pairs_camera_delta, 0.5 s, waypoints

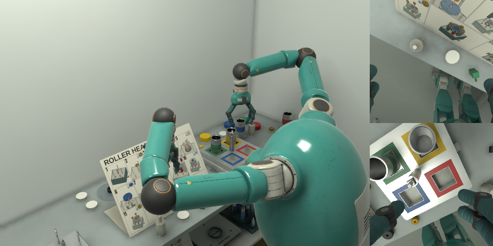R 251 -9 1657, 6 89 45, 97 -16 20, 66, tips 0 -42 145, 12 41 147, -12 41 147. L -58 194 1271, 3 89 46, 41 -43 80, 126, tips 0 75 145, 12 -74 147, -12 -74 147. Base. Camera 979, -4 -89 -46

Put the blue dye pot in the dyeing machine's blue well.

R: position x=+0 y=+0 z=-1 rotation rx=+0.1 ry=+0.0 rz=+0.0 grip=+1 thumb thumb_x=+0 thumb_y=+0 thumb_z=+0 index index_x=+0 index_y=+0 index_z=+0 middle middle_x=+0 middle_y=+0 middle_z=+0 | L: position x=+0 y=+0 z=-1 rotation rx=+0.1 ry=-0.1 rz=+0.1 | base forward=-16 left=+9 turn_left=-3.6
